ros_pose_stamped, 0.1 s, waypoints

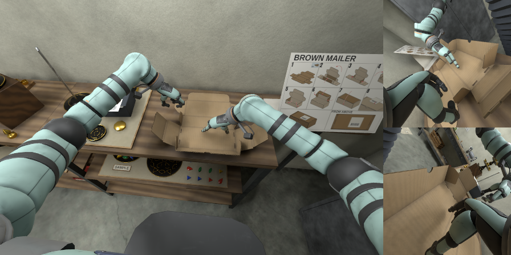R 497 -43 25, 21 1 -98, -2 100 0, 61, tips 13 -11 103, 13 89 104, 5 37 63. L 551 132 93, 6 0 -100, -1 100 0, 15, tips 14 -20 90, 14 -57 91, 5 -37 62. Base. Head 6 50. Camera 102 9 578, 59 7 -81, 10 -99 -1
right_pose: {position: {x: 0.4968, y: -0.0429, z: 0.0246}, orientation: {x: -0.009, y: 0.994, z: 0.002, w: 0.106}}
right_gripper: {position: 0.0613}
right_thumb: {thumb_x: 0.0132, thumb_y: -0.0113, thumb_z: 0.1029}
right_index: {index_x: 0.0131, index_y: 0.0888, index_z: 0.1039}
right_middle: {middle_x: 0.0052, middle_y: 0.0365, middle_z: 0.0626}
left_pose: {position: {x: 0.5507, y: 0.1323, z: 0.0926}, orientation: {x: -0.006, y: 1.000, z: 0.000, w: 0.028}}
left_gripper: {position: 0.0146}
left_thumb: {thumb_x: 0.0140, thumb_y: -0.0196, thumb_z: 0.0899}
left_index: {index_x: 0.0143, index_y: -0.0567, index_z: 0.0910}
left_middle: {middle_x: 0.0051, middle_y: -0.0369, middle_z: 0.0624}
base: {forward: 0.0000, left: 0.0000, turn_left: 0.000}
head: {pan: 0.105, tilt: 0.872}

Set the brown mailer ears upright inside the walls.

right_pose: {position: {x: 0.5010, y: -0.0367, z: 0.0241}, orientation: {x: -0.008, y: 0.992, z: 0.003, w: 0.125}}
right_gripper: {position: 0.0619}
right_thumb: {thumb_x: 0.0131, thumb_y: -0.0113, thumb_z: 0.1035}
right_index: {index_x: 0.0130, index_y: 0.0898, index_z: 0.1040}
right_middle: {middle_x: 0.0052, middle_y: 0.0366, middle_z: 0.0619}
left_pose: {position: {x: 0.5586, y: 0.1228, z: 0.0813}, orientation: {x: -0.005, y: 1.000, z: -0.001, w: 0.028}}
left_gripper: {position: 0.0128}
left_thumb: {thumb_x: 0.0140, thumb_y: -0.0201, thumb_z: 0.0901}
left_index: {index_x: 0.0142, index_y: -0.0578, index_z: 0.0924}
left_middle: {middle_x: 0.0050, middle_y: -0.0359, middle_z: 0.0628}
base: {forward: 0.0002, left: -0.0008, turn_left: 0.000}
head: {pan: 0.099, tilt: 0.871}
